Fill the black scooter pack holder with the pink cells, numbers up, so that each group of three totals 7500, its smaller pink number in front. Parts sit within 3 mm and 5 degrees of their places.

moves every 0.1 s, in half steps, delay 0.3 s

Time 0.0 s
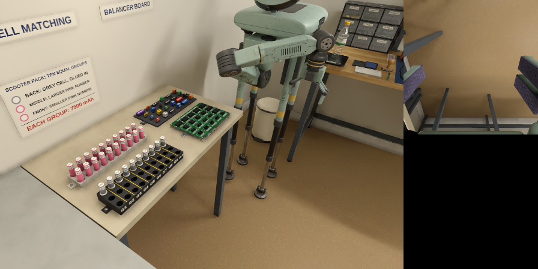C537 R617636494500600500584500445120e530601498

hold
B500501499
B501504496
B502508493
B502511489
B503515485
B504519482
B505522479
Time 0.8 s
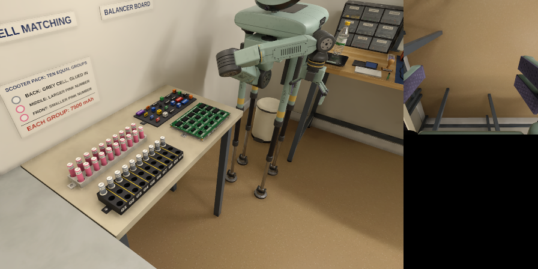C537 R616636492500600500583500444120e530601497

B506525475
B506528473
B507531470
B508534467
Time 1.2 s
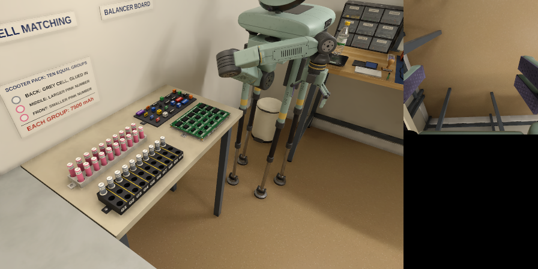C537 R616636487500600500580500440120e530601496

B508536465
B509538462
B509539461
B510541460
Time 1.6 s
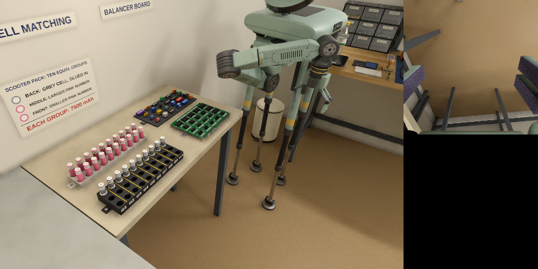C537 R614636477500600500574500433120e529601494

B510542459
B511543458
B511544457
B510544457
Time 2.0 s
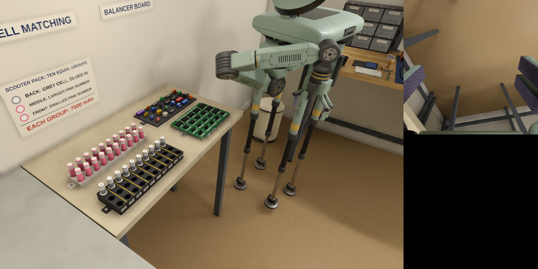C537 R610636464500600500566500425120e528601491

B510543458
B510543458
B510541459
B510541459
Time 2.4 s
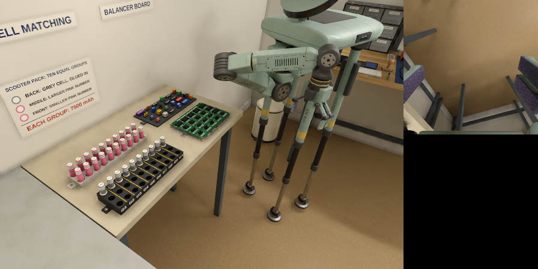C537 R603636448500600500554500416120e526601487

B510540461
B509538463
B508536465
B508534466
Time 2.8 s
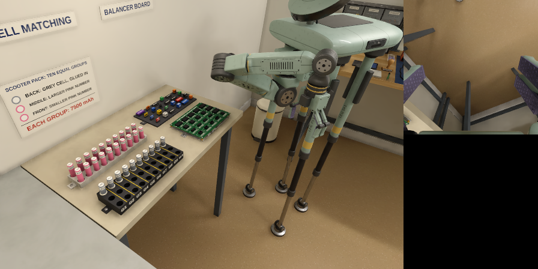C537 R596636438500600500544500410120e524601485

B507531469
B506528472
B506526475
B505523479
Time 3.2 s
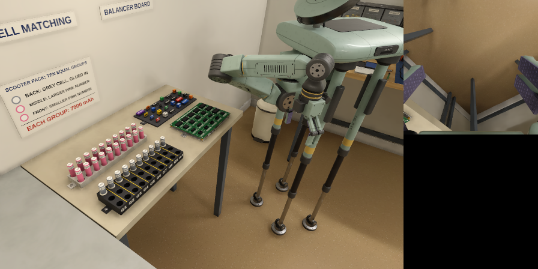C537 R589636428500600500534500406120e522601483

B504519481
B503515485
B503512488
B502509492
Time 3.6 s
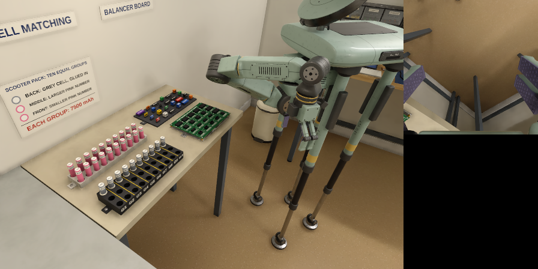C537 R582637421500600500526500403120e520601481

B501505496
hold
B502503499
B505507497
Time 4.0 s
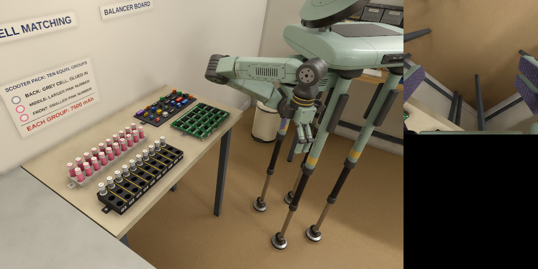C537 R579637418500600500523500403120e519601481

B507512496
B510515495
B512519493
B515523492
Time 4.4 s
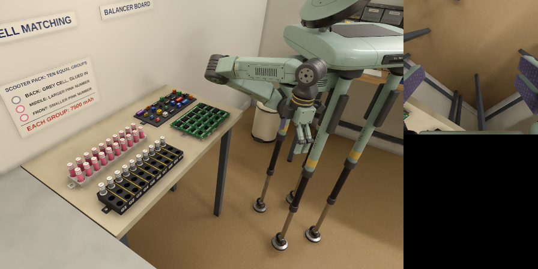C537 R578636417500600500522500403120e519601479

B517527491
B519529490
B520531489
B522534488
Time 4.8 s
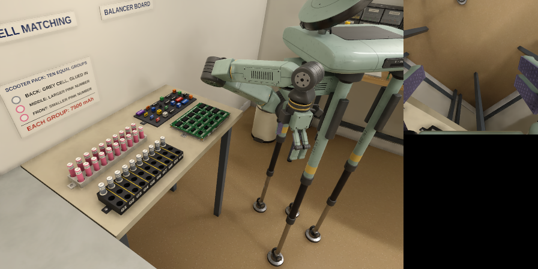C537 R573636410500600500521500402120e515601473

B525538487
B525539487
B526540487
B527541486
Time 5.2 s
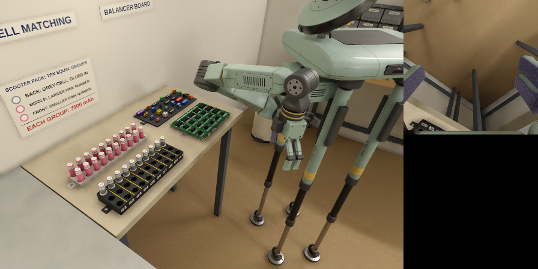C537 R565636397500600500517500402120e508601462

B528542485
B528543485
B529544485
B528543485
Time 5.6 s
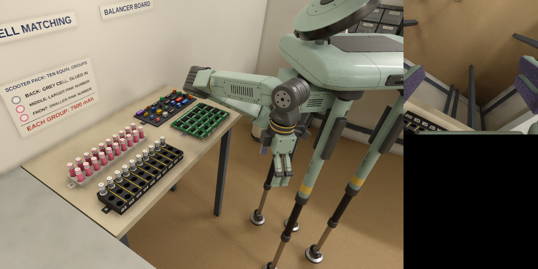C537 R551636379500600500513500401120e496601445

B528543485
B528542486
B527540487
B525539487
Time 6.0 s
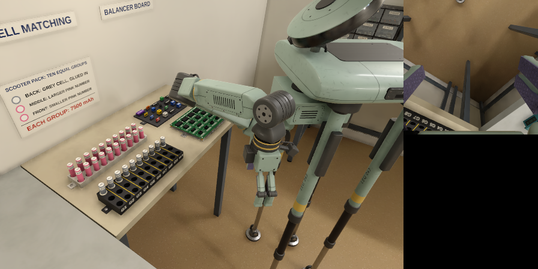C537 R539637364500600500509500400120e488601434

B524537487
B523535488
B521532489
B519530490
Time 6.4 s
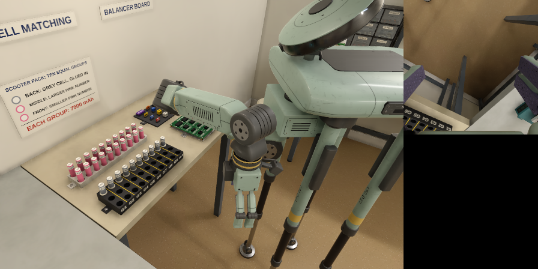C537 R525636349500600500504500400120e478601421

B517527491
B515523492
B513519493
B511516494
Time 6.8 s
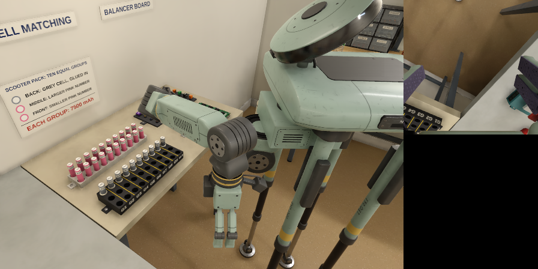C537 R514636338500600500501500400120e469601411

B508512496
B505508497
hold
hold
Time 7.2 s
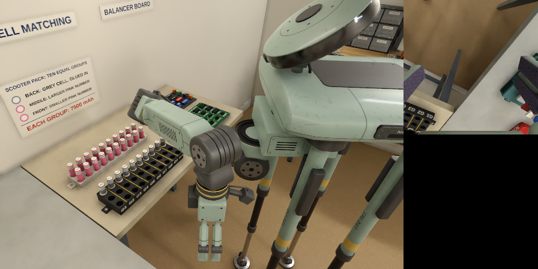C537 R506637330500600500499500400120e462601405

hold
hold
hold
R478500517500516500500
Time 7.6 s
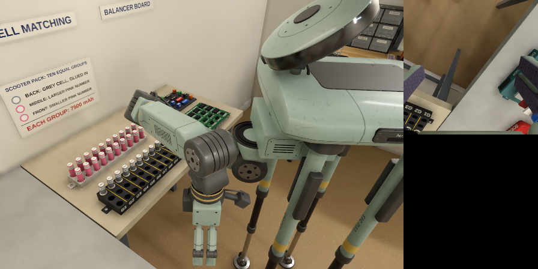C537 R505636329500600500498500400120e462601404

R458498535500530500500
R449496544500536500500
R450498542500536500500
R448498541500536500500
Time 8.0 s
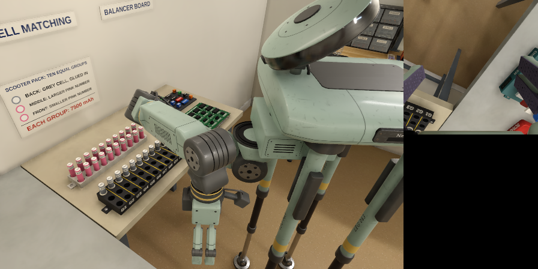C537 R503636330499600500493500400120e462602407

R449498540500536500500
R448498541502536501500
R450498542502536501500
R450498542500536500500
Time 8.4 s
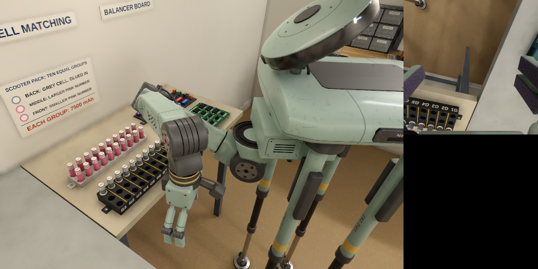C537 R491636341500600500464500407120e465604424

R451498540500536500500
R448498541502536501500
R448496541502536501500
R451496540500534500500
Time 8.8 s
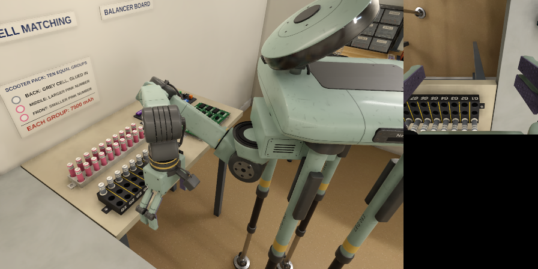C537 R480635350500600500440500420120e469605436

R448498541500536500500
R451498540502536501500
R454498539501534503500
R461498532499528502500
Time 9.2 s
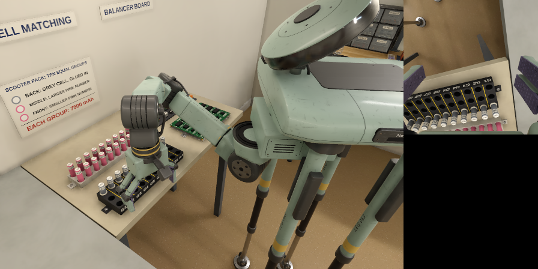C537 R470635358501600500422500437120e473605443

R471498523500520500500
R485500511502510501500
hold
hold
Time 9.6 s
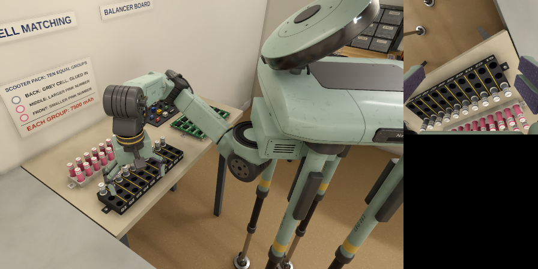C537 R460634366500600500409500459120e477606449

R500500500500500500500
R497500503500502500500
R475502518500516500500
R453504535500532500500
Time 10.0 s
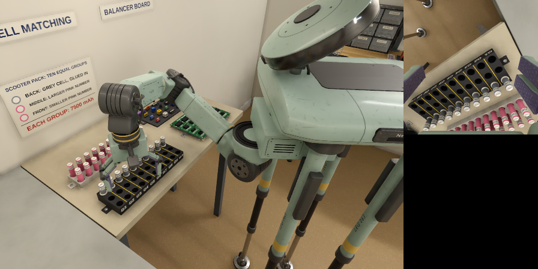C537 R458634368500600500407500463120e478605450

R443504544500538500500
R443504544500538500500
R444504542500538500500
R444504542500538500500
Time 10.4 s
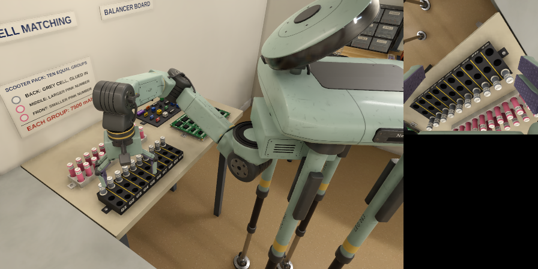C537 R452635372500600500403500475120e479605452

R443504544501538503500
R443506544501538503500
R443506544500540500500
R444504542500538500500
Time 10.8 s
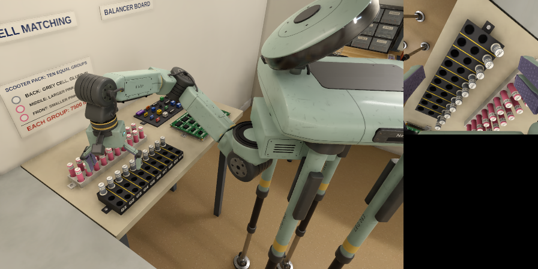C537 R440636381501600500400501504120e482605455

R443504544501538503500
R444504542501538503500
R457504532500530500500
R469502522500520500500
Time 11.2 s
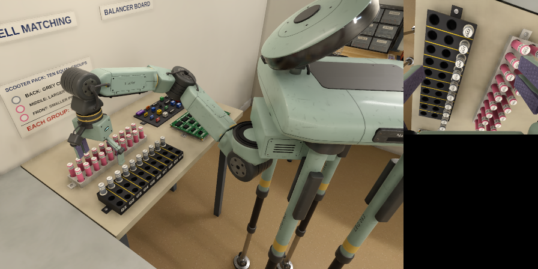C537 R427637391501600500406501533120e483605455

R482500512501510503500
R494500504501504503500
hold
hold
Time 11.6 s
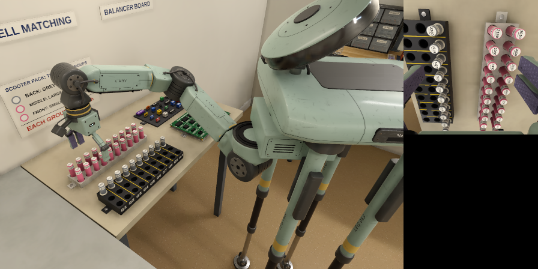C537 R418638398501600500416501554120e482605454

R524500536
R550500573
R560498590
R557498588
